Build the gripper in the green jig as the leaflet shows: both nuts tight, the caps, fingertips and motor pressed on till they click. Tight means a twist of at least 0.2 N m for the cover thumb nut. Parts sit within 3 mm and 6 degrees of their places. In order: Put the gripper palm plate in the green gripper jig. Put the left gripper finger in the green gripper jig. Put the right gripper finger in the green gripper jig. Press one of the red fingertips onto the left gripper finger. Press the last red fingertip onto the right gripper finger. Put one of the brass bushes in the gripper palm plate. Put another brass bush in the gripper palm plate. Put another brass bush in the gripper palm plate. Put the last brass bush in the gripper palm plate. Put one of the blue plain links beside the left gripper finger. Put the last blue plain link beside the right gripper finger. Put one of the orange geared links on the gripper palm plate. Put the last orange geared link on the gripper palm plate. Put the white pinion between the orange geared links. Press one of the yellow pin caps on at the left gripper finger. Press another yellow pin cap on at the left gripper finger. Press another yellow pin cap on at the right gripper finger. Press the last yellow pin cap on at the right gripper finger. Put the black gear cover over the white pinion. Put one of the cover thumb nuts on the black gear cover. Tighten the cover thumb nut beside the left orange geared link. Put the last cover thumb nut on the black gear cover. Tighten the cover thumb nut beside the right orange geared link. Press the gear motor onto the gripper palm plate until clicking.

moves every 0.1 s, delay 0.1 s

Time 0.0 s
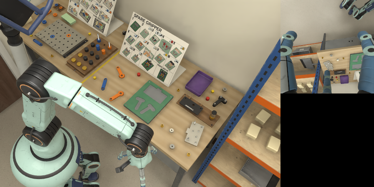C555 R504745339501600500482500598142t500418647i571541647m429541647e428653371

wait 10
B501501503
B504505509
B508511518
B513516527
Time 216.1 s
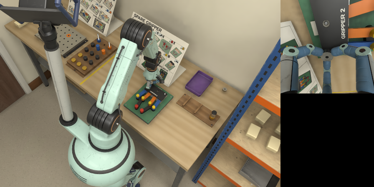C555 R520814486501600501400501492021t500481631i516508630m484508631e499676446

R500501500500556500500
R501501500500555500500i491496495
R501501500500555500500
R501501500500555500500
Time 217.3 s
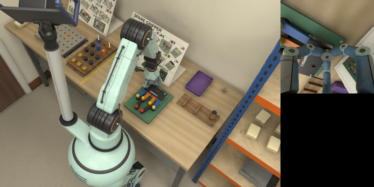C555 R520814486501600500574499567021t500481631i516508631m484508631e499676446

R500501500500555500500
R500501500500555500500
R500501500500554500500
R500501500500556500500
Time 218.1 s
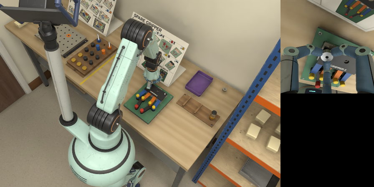C555 R520814486500600501561501421021t500481631i516508631m484508631e500676446

R500501501500555499500
R500501501500551499500
R500501501500532500500
R500501501500511500500
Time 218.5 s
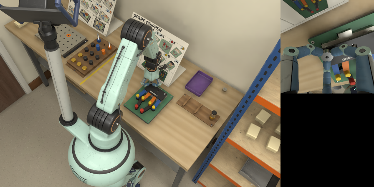C555 R520814486500600500490500400021t500481631i516508631m484508631e500677447

hold
hold
R500500500500500500500
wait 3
Rt500505498i492496496m508495495
Rt500502499i497498498m503498498
Rt500499500i501500500m499500500
Rt500498500i502501500m498501500
hold
hold
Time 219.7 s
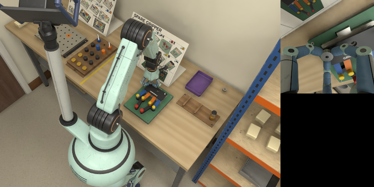C555 R520814486500600501486501401024t500480631i518509631m482509631e500676446

R500501500500498500500
R500501500500480500500
R500501501500458500500
R500500501500446500500
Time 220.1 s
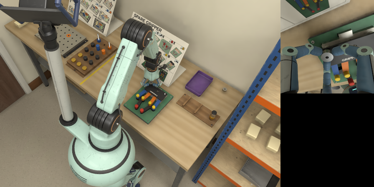C555 R520814486500600500507500400025t500479631i518510631m482509631e500677447

R500500500500443500500
R500500500500442500500
R500500500500443500500
R500499500500442501500
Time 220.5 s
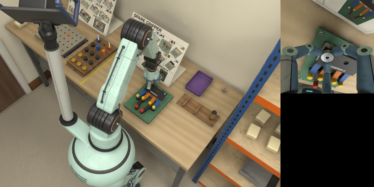C555 R520815486501600500580500440026t500479631i518510631m482509631e500677447

R500499500500442501500
R501500500500443500500
R500500500500443500500
R500500500500442500500
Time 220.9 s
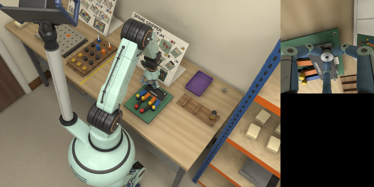C555 R520814486500600500598500522026t500479631i518510631m482509631e500677447

R500500500500442500500
R500500500500443501500
R500500500500442501500
R500500500500443500500
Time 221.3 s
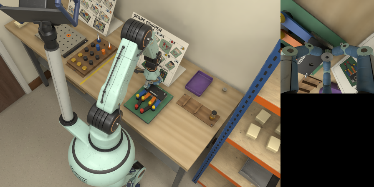C555 R520814486500600500545500589026t500479631i518510631m482510631e500677447

R500500500500444500500
R500500500500444500500
R500500500500443500500t500499500
R500500500500443500500
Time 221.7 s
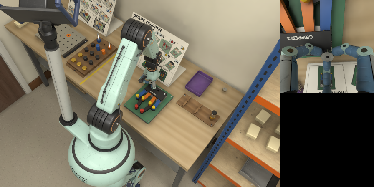C555 R520814486500600500462500593026t500479631i518510631m482510631e500677447

R500499500500443500500
R500499500500443500500
R500500500500442500500
R500500500500442500500
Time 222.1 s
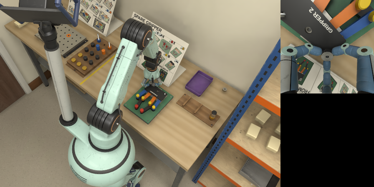C555 R520814486500600500405500531026t500478631i518510631m482510631e499676446

R500500500500443500500
R500500500500443500500
R500500500500445500500
R500500500500462500500
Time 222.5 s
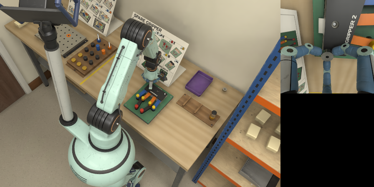C555 R520814486500600500414501448026t500478631i518510631m482510631e499676446

R500500500500484500500
hold
hold
Rt500503501i498500501m502500501
Rt500504501i497499501m503499501
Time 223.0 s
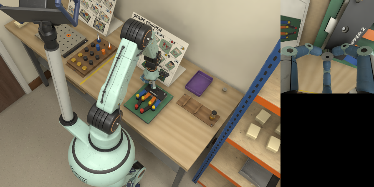C555 R520814486501600500430501429026t500478631i518510631m482510631e499676446

Rt500504501i497499501m503499501
R500501500t500499500i500501500m500501500
R500501500t500502498i496498497m504498497
Rt500506496i491495494m509495494
R500500500500502500500t500509495i488493492m512493492
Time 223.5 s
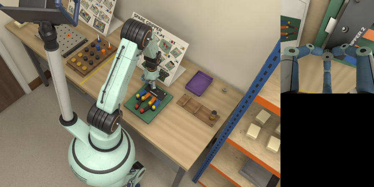C555 R520814486501600500429501429023t500480632i517510632m483510632e499676446

R500500500500520500500
R500500500500542500500
R500500500500554500500
R500500500500557500500
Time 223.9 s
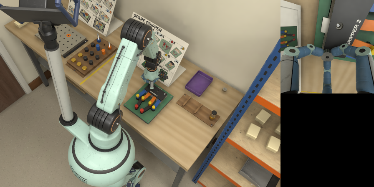C555 R520814486500600500411500454020t500482631i516509631m484509631e499677447

R500500500500557500500
R500500500500557500500
R500500500500558500500
R500500500500557500500
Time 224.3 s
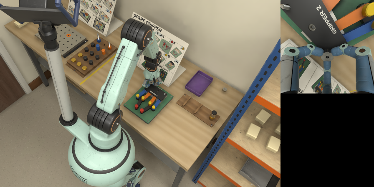C555 R520814486500600500408500538020t500482631i516509631m485509631e500677447

R500500500500557500500
R500500500499558500500
R500500500499557500500
R500500500500557500500
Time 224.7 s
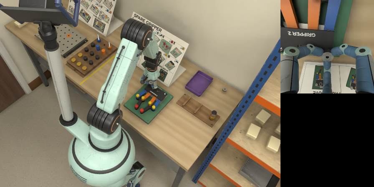C555 R520814486500600500469500595020t500482631i516509631m485509631e500677447

R500500500500558499500
R500500501500558499500
R500500501500556500500
R500500500500557500500
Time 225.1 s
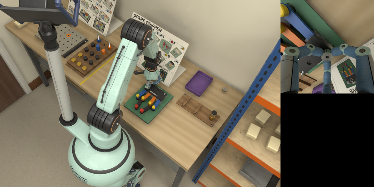C555 R520814486501600500553500585020t500482631i516508631m484509631e500677447

R500500500500558500500
R500500500500558499500
R500500500500557499500
R500500500500557500500
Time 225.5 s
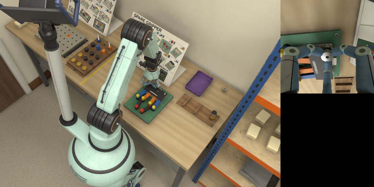C555 R520814486500600500599500515020t500482631i516508631m485509631e500677447

R500500500500557500500
R500500500500558499500
R500500500500556499500
R500500500500557500500
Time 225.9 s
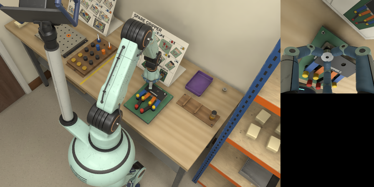C555 R520814486500600500575500434020t500482631i516508631m484509631e500677447

R500500500500557500500
R500500500500556500500i489495494m510493494
R500500500500537500500
R500500500500514499500
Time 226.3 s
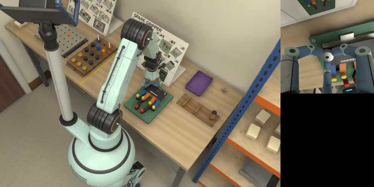C555 R520814486500600500499500400020t500482631i516509631m484509631e500677447

hold
R500500500500500500500
hold
hold
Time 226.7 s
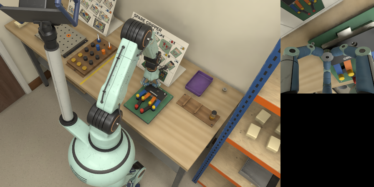C555 R520814486500600500487501401020t500482631i516509631m484509632e500677447

Rt500506496i491496494m509494494
Rt500503499i496498498m504497498
Rt500499500i501500500m499500500
Rt500497500i502501500m498501500
Ri502501500m498501500
hold
R500500500500499500500
R500500500500481500500
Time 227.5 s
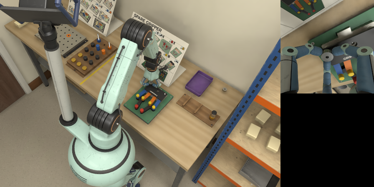C555 R520814486500600500487500401026t500479631i518510632m482510632e500677447

R500500500500458500500m499501500
R500500500500446500500t500499501i501501501
R500500500500443500500
R500500500500442501500
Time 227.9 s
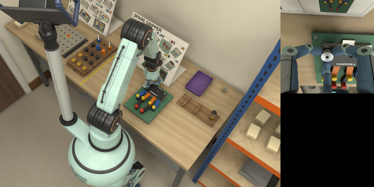C555 R520814486501600500548500412027t500478632i519511632m481511632e500677447

R500500500500443501500
R500500500500443500500
R500500500500444500500
R500500500500443500500
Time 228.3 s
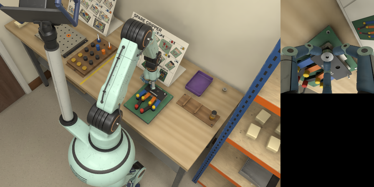C555 R520814486500600500598500480028t500478632i519511633m481511632e500677447

R500500500500443500500
R500499500500442501500
R500500500500442501500
R501500500500443500500
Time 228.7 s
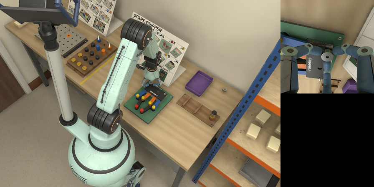C555 R520814486500600500579500562028t500478632i519511633m481511632e500677447

R500500500500443500500
R500500500500443500500
R500500500500443500500
R500500500500443500500
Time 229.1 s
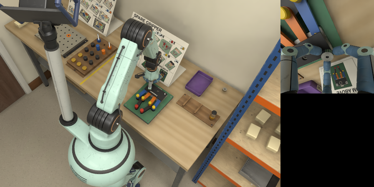C555 R520814486500600500504500600028t500478632i519511633m481511632e500677447

R500500500500443500500
R500500500500442500500
R500500500500442500500
R500500500500444500500
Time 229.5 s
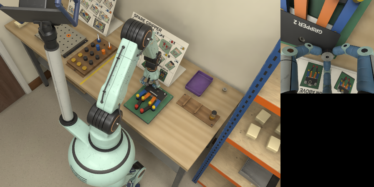C555 R520814486500600501426500567028t500478632i519511633m481511632e500677447

R500500500500444500500
R500500500500443500500
R500500500500442500500
R500500500500442500500
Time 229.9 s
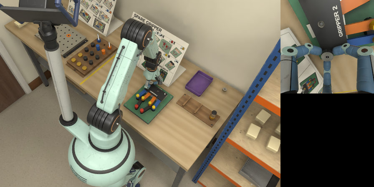C555 R520814486500600501401500487028t500478632i519511633m481511632e500677447

R500500500500445500500
R500500500500462500500
R500500500500485500500
hold
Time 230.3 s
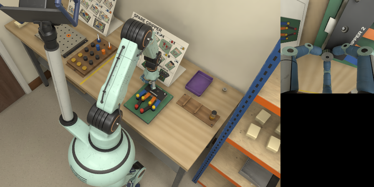C555 R520814486500600500429500429028t500478632i519511633m481511632e500677447

hold
Rt500505500i496498500m504498500
hold
Rt500505500i496498500m504498501
Rt500500499i498499499m501500499
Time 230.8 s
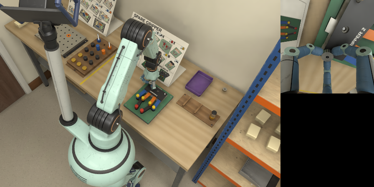C555 R520814487500600500429501429023t500481633i517510633m483510633e500677447

Rt500503497i494496496m506497496
Rt500507495i489494492m510494492
R500500500500509500500t500509495i488493491m512493492
R500500500500531500500t500506497i491495494m508495495
R500500500500549500500t500505497i492496495m507496496
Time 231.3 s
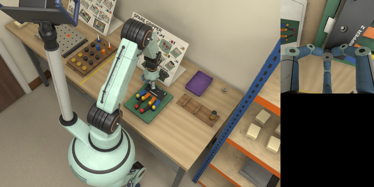C555 R520814486500600500421500438021t500482632i516509632m484509631e500677447

R500500500500556500500t500506497i491495495m508495495
R500500500499557500500t500507496i490495494m509494494
R500500500499558500500t500508495i489494492m510493493
R500500500500557500500
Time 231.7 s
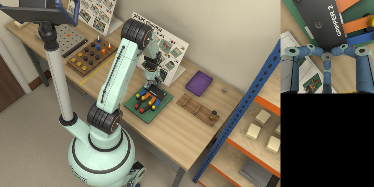C555 R520815486500600500401500517021t500482632i516509632m484509631e500677447

R500499500500558499500
R500499500500557499500i489494493
R500500500500557500500
R500499500500558500500
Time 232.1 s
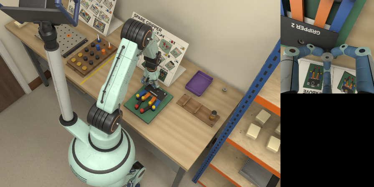C555 R520815486501600500449500586020t500482632i516509632m484509631e500677447

R500499500500557500500
R500500500500558500500
R500500500500558500500
R500499500500557500500
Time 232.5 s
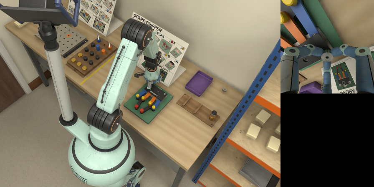C555 R520815486500600500533500594020t500482631i516509632m484509631e500677447

R500499500500558500500
R500500500500557499500
R500500500500557499500
R500499500500558500500
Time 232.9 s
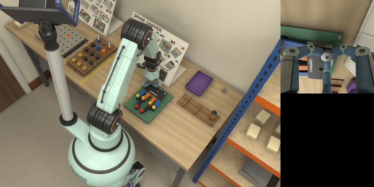C555 R520815486501600500594500535020t500482631i516509632m484509631e500677447

R500499500500557500500
R500500500500557500500
R500500500500558499500
R500499500500557499500
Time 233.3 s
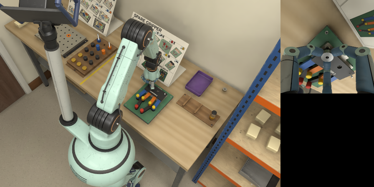C555 R520815486500600500588500452020t500482631i516509632m484509631e500677447

R500499500500557500500
R500500500500558500500
R500500500500557499500
R500499500500548499500
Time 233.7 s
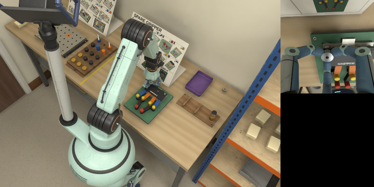C555 R520815486500600500519500402020t500482631i516509632m484509631e500677447

R500499500500526500500
hold
hold
hold
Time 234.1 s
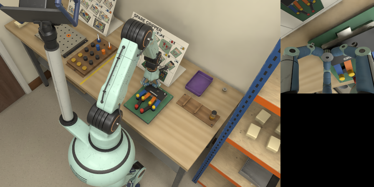C555 R520815486500600500486500401020t500482631i516509632m484509631e500677447

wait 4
Rt500504498i494496496m507496496
Rt500501500i499499500m501499500
Rt500498500i501501500m499501500
R500499500t500497500i502501500m498501500
hold
hold
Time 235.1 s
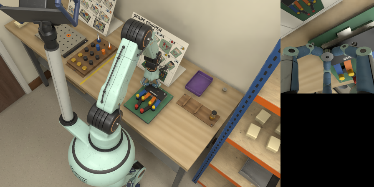C555 R520814487500600500486500401025t500480632i517510632m482510632e500677447

R500500499500491500500
R500500499500469500500
R500500500500450500500i501500500
R500500500500444500500t500499500i501501500m499501500
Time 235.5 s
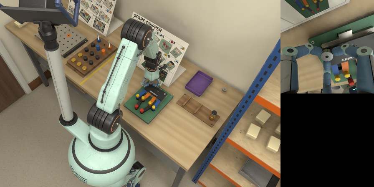C555 R520814486500600500507500400026t500479632i518510632m481510632e500677447

R500500500500443500500
R500500500500443501500
R499500500500442501500m500501501
R500500500500443500500t500500501
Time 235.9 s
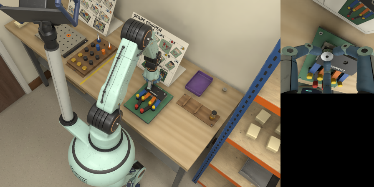C555 R520814486500600500580500440028t500478632i519511632m481511632e500677447

R500500500500442500500
R500500500500442500500i501500500
R500500500500443501500
R500500500500443501500
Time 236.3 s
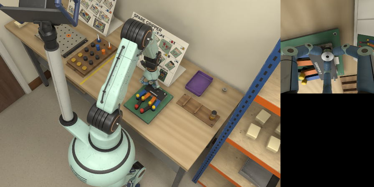C555 R520814486501600500597499522029t500478633i519511632m481512633e499677447

R500500500500443500500
R500500500500442500500
R500500500500443500500
R500500500500443500500
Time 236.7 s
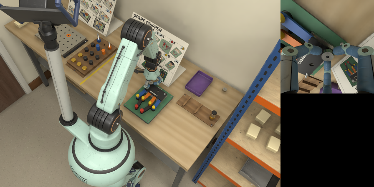C555 R520814486500600500546500589029t500478633i520511632m481512633e500677447

R500500500500442500500
R500500500500442501500
R500500500500443501500
R500500500500443500500
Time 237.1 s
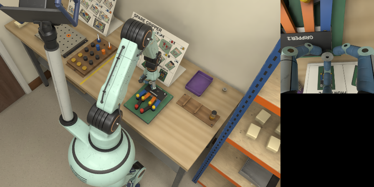C555 R520814486500600500462500592029t500478633i520511632m481512633e500677447

R500500500500443500500
R500500500500443500500
R500500500500443500500
R500499500500443500500
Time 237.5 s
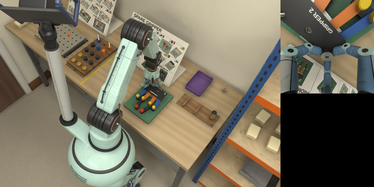C555 R520814486500600500405500531029t500478633i520511632m481512633e500677447

R500499500500442500500
R500500500500442500500
R500500500500452500500
R500500500500475500500
